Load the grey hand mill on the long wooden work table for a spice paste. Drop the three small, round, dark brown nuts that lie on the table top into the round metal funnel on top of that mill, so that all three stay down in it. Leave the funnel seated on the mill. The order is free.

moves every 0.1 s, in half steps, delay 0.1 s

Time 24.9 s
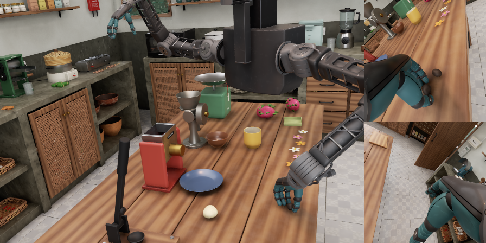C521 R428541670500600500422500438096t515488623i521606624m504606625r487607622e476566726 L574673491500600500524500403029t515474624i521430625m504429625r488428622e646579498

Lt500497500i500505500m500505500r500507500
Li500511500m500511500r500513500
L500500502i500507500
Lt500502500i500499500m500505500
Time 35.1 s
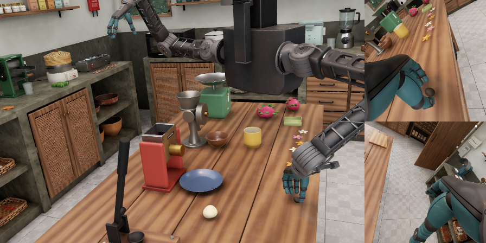C521 R428541670500600500422500438096t515488623i521606624m504606625r487607622e476566726 L583669500500600500505500400037t515479624i521427625m504427625r488427621e652576501

L502514500t500501500i500501500m500501500
L500512500
hold
hold
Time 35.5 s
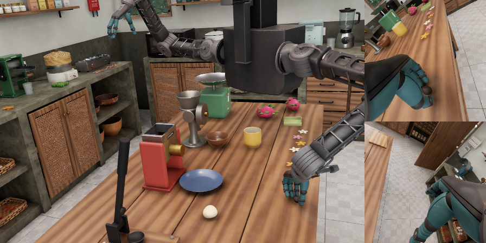C521 R428541670500600500422500438096t515488623i521606624m504606625r487607622e476566726 L583672500500600500505500400033t515477624i521429625m504429625r488428621e651577500

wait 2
L500504500
L500510500
L500512500
L500500500
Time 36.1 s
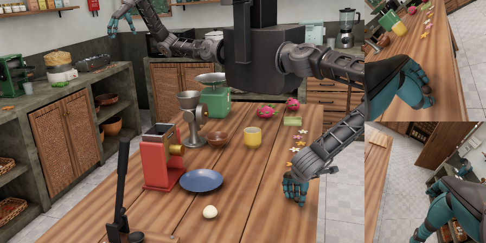C521 R428541670500600500422500438096t515488623i521606624m504606625r487607622e476566726 L583673500500600500505500400034t516477624i521429625m504429625r488428621e651577500

hold
Lt499501500
hold
hold
hold
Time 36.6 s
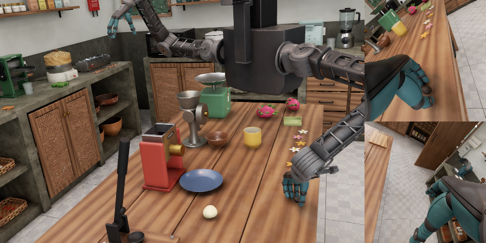C521 R428541670500600500422500438096t515488623i521606624m504606625r487607622e476566726 L583673500500600500505500400034t515478624i521429625m504429625r488428621e651577500

Lt500497500i500503500m500503500r500503500
L498500502t500489500i500511500m500512500r500512500
Li500511500
Lt500490500i500505500m500505500r500505500
Lt500501500i500502500m500501500r500505500
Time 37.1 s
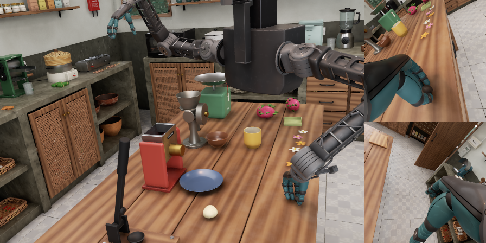C521 R428541670500600500422500438096t515488623i521606624m504606625r487607622e476566726 L583673500500600500505500400017t515470624i521438625m504439626r488438621e651577500

Lt500498499i500502499m500501499r500505500
L498490502t500497499i500504499m501503499
L498478500t500494499m500503499r500504500
L496466500
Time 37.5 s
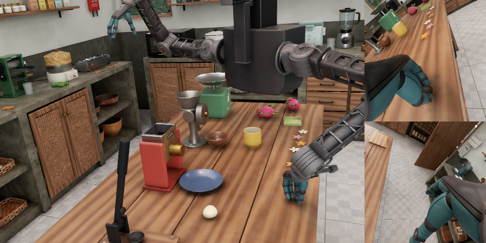C521 R428541670500600500422500438096t515488623i521606624m504606625r487607622e476566726 L582671500500600500505500400016t515470624i521439625m504439625r488443622e651577500

L491460507i499503499
L470448521i499504499m500503499
L447438537502500500500
L431434551
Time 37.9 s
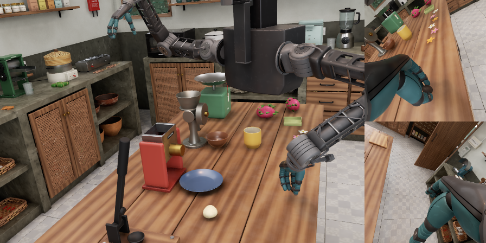C521 R428541670500600500422500438096t515488623i521606624m504606625r487607622e476566726 L579662503500600500505500400015t515469624i521439625m503440625r487445622e653575501

L425436559
L426440565
L426442567502500500500
L428446569
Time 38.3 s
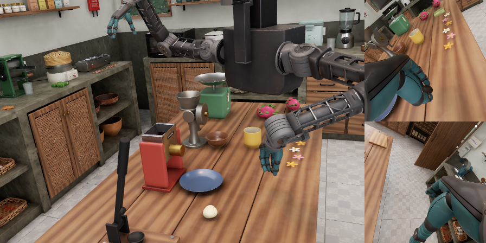C521 R428541670500600500422500438096t515488623i521606624m504606625r487607622e476566726 L566650514500600500505500400015t515470625i521439625m503440625r487445622e647576498

L429446571502500502500
L431448575502500502500e439502476
L431448577e433504476
L433448577e426506479
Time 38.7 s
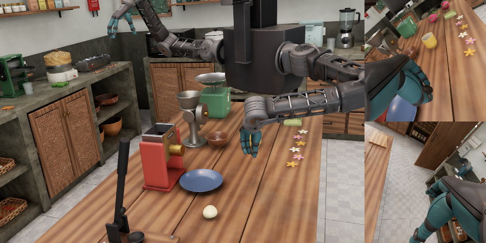C521 R428541670500600500422500438096t515488623i521606624m504606625r487607622e476566726 L550638531500600501505501400015t515470625i521439625m503440625r487445622e636578493

L435452581e420508482
L438452582504500502500e418502484
L438452584e408502489
L440452586t500494498m501501500e405496493
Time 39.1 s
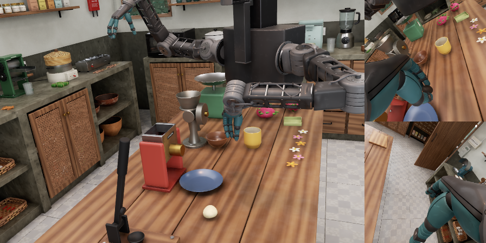C521 R428541670500600500422500438096t515488623i521606624m504606625r487607622e476567726 L537628547500600503505503400015t515470625i521439625m503440625r487445622e620579490

L440454586e400496500
L442456588e402490503
L444456590e400488510
L449458591502500500500e401484516
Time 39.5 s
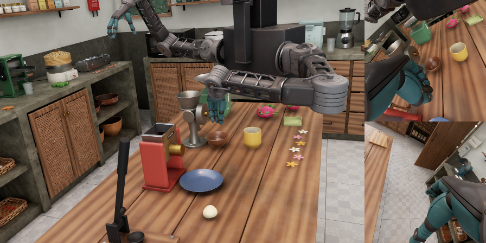C521 R428541670500600500422500438096t515488623i521606624m504606625r487607622e476566726 L525618566500600503505503400015t515469624i521439625m504439626r487445622e599578489

L451458593e398484526
L451460595e401482532
L451460597502498502500e405476537
L455464599e406472545
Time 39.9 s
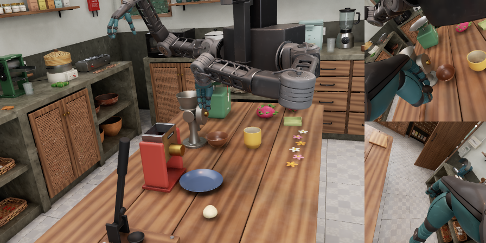C521 R428541670500600500422500438096t515488623i521606624m504606625r487607622e476566726 L515610585500600503505503400015t515469624i521439625m504439626r487445622e578575495

L457464601502500502500e410474551
L460466602e413474559
L462468604502500502500e420476562
L466474606e424472570
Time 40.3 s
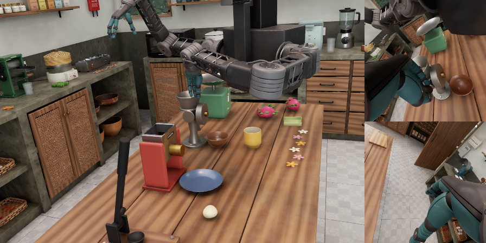C521 R428541670500600500422500438096t515488623i521606624m504606625r487607622e476566726 L507603606500600504505504400015t515469624i521439625m504439626r487445622e559569506

L468476608e429472575
L472484607502500502500e433480581
L474488605504500502500e445468578
L482512580e464468560
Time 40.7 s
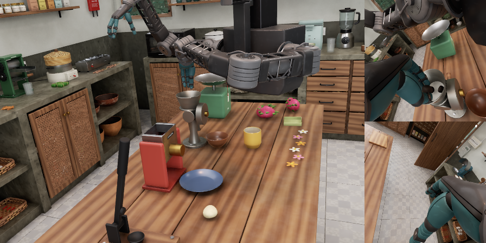C521 R428541670500600500422500438096t515488623i521606624m504606625r487607622e476566726 L501598628500600505505505400015t515469624i521439625m504439626r487445622e544563521

L491528551e479484536
L496550522e489510515
L499564508e496528500
L500558500
